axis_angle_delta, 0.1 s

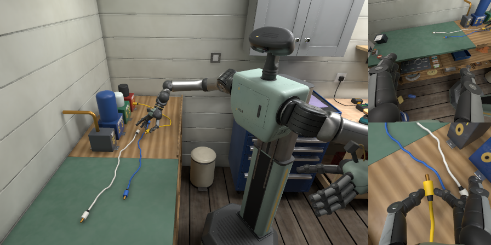R 462 -513 73, 58 24 -78, 48 -87 9, 15, tips 0 -18 144, 23 84 143, 0 15 146, -23 76 146. L 322 443 399, 70 -51 -50, -64 -75 -14, 126, tips 0 76 145, 23 -74 147, 0 -74 147, -23 -74 147. Base. Camera 818 657 840, -40 -76 -51, -89 46 1

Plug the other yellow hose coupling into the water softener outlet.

right position: 1.3 -2.7 0.0; rotation: -0.01 -0.05 -1.00 9.5; gripper: 0.0; thumb: 0.0 3.2 -1.8; index: 0.0 0.1 -0.1; middle: 0.0 -4.5 -3.3; ring: 0.0 0.1 0.0
left position: 0.0 0.0 0.0
base: 0.0 0.0 0.0
